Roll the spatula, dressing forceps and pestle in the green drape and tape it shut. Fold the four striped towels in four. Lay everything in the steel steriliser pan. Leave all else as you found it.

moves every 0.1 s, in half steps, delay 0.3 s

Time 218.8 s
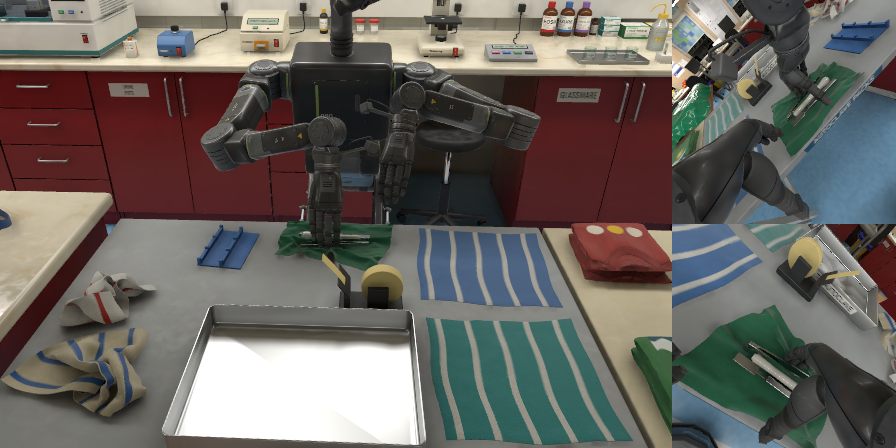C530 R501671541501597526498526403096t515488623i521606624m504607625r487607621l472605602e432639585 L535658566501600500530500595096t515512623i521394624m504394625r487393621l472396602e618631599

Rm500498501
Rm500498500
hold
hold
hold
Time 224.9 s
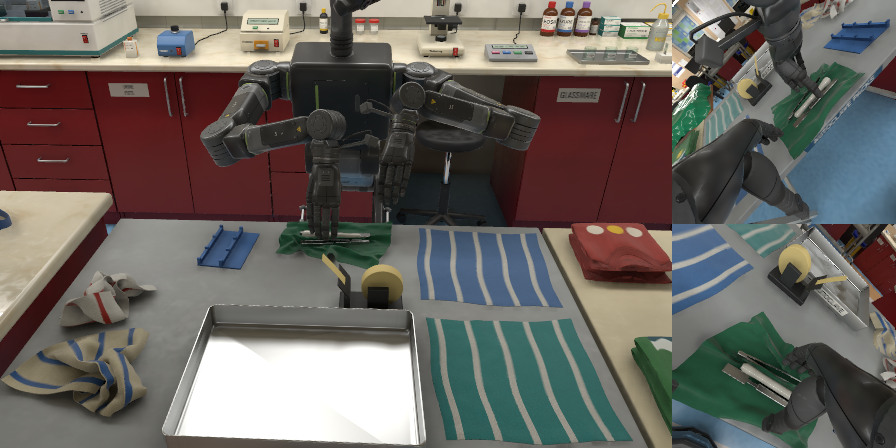C530 R500666538501597525495525403082t515498625i521595626m504596626r488596621l473596606e432635584 L535658566501600500530500595096t515512623i521394624m504394625r487393621l472396602e618631599

R494498487496500500500t500504500i500497500m500495500r500495500l500496502
R494498487i500497500m500495500
R493498489496500500500t500503500i500496500m500495500r500495500l500495501
R493498489t500503500m500495500
R494496490497500501500t500503500i500496500m500495500r500495500l500497500
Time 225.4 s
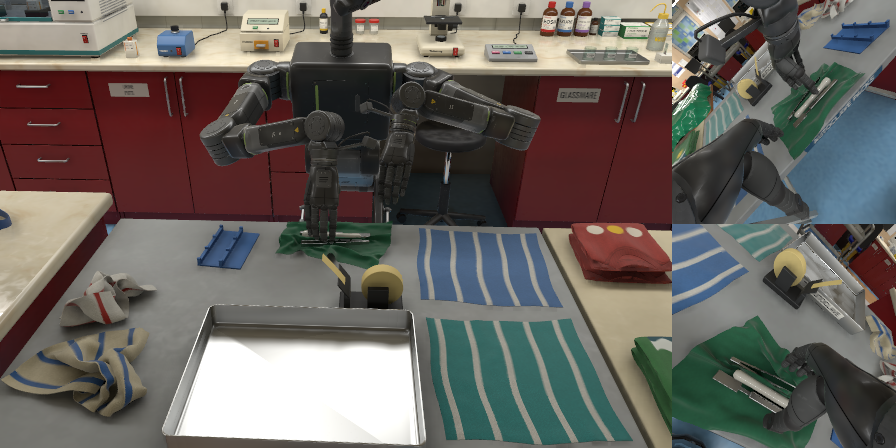C530 R499666535501598521495522402073t515503625i521590626m504592625r487589621l472591609e432635584 L535658566501600500530500595096t515512623i521394624m504394625r487393621l472396602e618631599

R493496489497500501500t500503500i500496500m500495500l499501499
R494498490496500500500t500506500i500496500m500495500r500495500l499502499
R494498490t500503500i500496500m500495500l499503498
R494498490496500500500t500505500i500495500m500495500r500495500l499508498
R494498490i500495500m500495500
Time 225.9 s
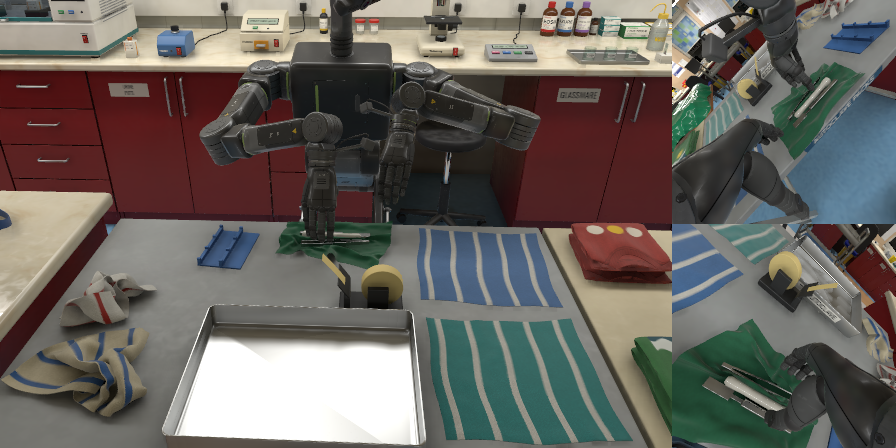C530 R498665531501598519495519402062t515507625i521584626m504584626r487583621l473583611e432634584 L535658566501600500530500595096t515512623i521394624m504394625r487393621l472396602e618631599

R494500490496500500500t500506500i500495500m500494500r500495500
R493502492i500494500
R493504492496500500500t500506500i500494500m500494500r500495500
R493506492i500495500r500496500
R495506493496500500500t499504500i500495500m500495500r500495500
